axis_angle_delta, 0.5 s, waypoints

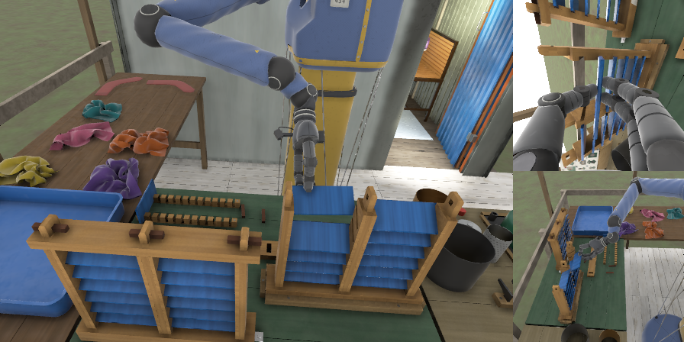R 817 -185 1115, 81 5 -58, -58 0 -82, 2, tips 0 -12 175, 15 13 177, -15 13 178. Base. Camera 1442 -305 1613, -81 -2 -59, -5 100 4

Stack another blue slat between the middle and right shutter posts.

position: 2.3 0.4 -1.5; rotation: -0.52 -0.03 -0.85 2.5; gripper: 0.0; thumb: 0.0 1.8 -0.9; index: 0.0 -1.5 -0.6; middle: 0.0 -1.6 -0.7
